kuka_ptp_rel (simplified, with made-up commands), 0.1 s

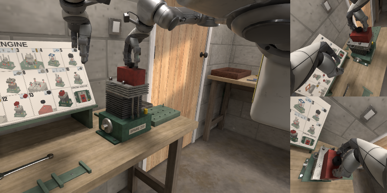R joints 92 40 -80 120 61 -99 118, 613 -27 321, 0 0 -100, 94 -35 0, 56, tips 13 15 134, 26 87 136, 7 87 135, -11 43 71. L joints 83 78 -75 129 75 -53 43, 595 195 351, 0 -1 -100, -82 58 0, 11, tips 15 -31 134, 17 -70 136, 7 -47 80, -11 -44 71. Torso joints 701. Base. Camera 42 512 422, 64 -71 -29, -73 -68 6

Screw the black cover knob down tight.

R: PTP_REL {A1 0.05, A2 -0.03, A3 -0.04, A4 -0.03, A5 0.02, A6 -0.01, A7 -0.14}
R: GRIP(56.2)
L: GRIP(11.7)
